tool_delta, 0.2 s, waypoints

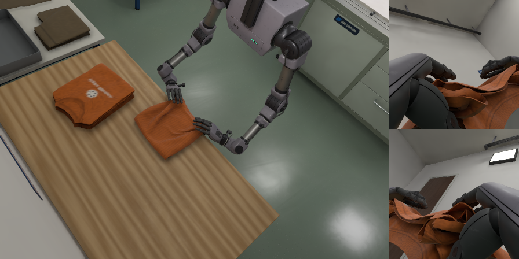R 125 1355 1019, 17 34 -92, 6 -94 -34, 96, tips 15 -12 123, 26 106 124, 5 106 125, -16 106 122, -39 100 104. L 239 1356 886, -89 35 30, 33 94 -12, 96, tips 15 11 123, 26 -104 125, 5 -106 125, -16 -106 121, -40 -102 103. Base. Camera 1362, 14 84 53, 99 -16 0

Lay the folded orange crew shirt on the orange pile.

R501501499500500500492t500509502i500495501m500496500r500496500l501497502 L500500500500500500491t500491502i500505500m500504500r501506500l501503501 B501500500
